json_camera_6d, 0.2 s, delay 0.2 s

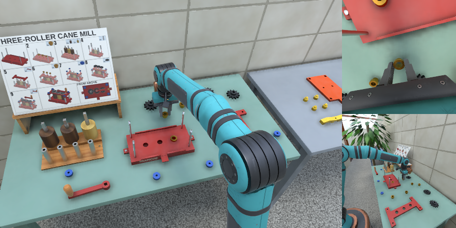R -28 -5 1150, -3 70 72, -97 16 -20, 28. Camera 869, 4 -69 -72
{"arm": {"position": [-0.028, -0.005, 1.150], "rotation": [0.260, 0.698, -0.667, -0.965, 0.165, -0.204], "gripper": 0.028}}

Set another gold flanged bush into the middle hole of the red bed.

{"arm": {"position": [-0.040, 0.049, 1.050], "rotation": [0.195, 0.709, -0.677, -0.980, 0.118, -0.159], "gripper": 0.018}}
